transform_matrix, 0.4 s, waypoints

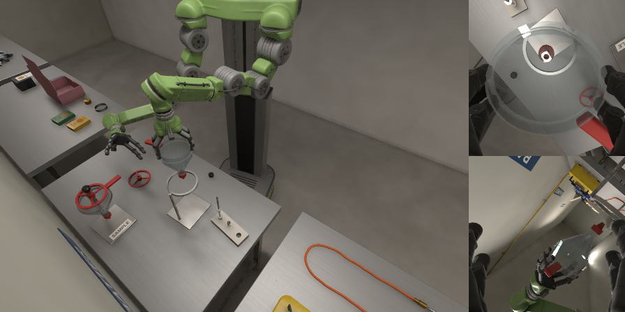R 617 -291 307, 58 82 0, -62 44 -65, 126, tips 19 -74 147, 18 74 147, -18 74 147, -18 -74 147. L 608 -14 422, 2 0 -100, 67 -74 1, 105, tips 20 61 147, 18 -61 146, -18 -61 146, -18 61 146. Base. Camera 1113 478 1073, -62 -30 -73, -40 92 -4
right matrix: 0.528 -0.624 0.576 0.617 -0.376 0.436 0.818 -0.291 -0.761 -0.648 -0.004 0.307; gripper: 0.126; thumb: 0.019 -0.074 0.147; index: 0.018 0.074 0.147; middle: -0.018 0.074 0.147; ring: -0.018 -0.074 0.147
left matrix: 0.738 0.674 0.019 0.608 0.674 -0.738 0.004 -0.014 0.017 0.010 -1.000 0.422; gripper: 0.105; thumb: 0.020 0.061 0.147; index: 0.018 -0.061 0.146; middle: -0.018 -0.061 0.146; ring: -0.018 0.061 0.146
base: 0.000 0.000 0.000

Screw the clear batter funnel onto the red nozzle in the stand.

right matrix: 0.529 -0.623 0.575 0.617 -0.376 0.436 0.818 -0.291 -0.761 -0.649 -0.004 0.307; ring: -0.018 -0.073 0.147
left matrix: 0.865 0.501 0.023 0.608 0.501 -0.865 -0.007 -0.028 0.016 0.018 -1.000 0.294; gripper: 0.091; thumb: 0.019 0.008 0.141; index: 0.019 0.017 0.125; middle: -0.017 0.017 0.125; ring: -0.017 -0.017 0.125
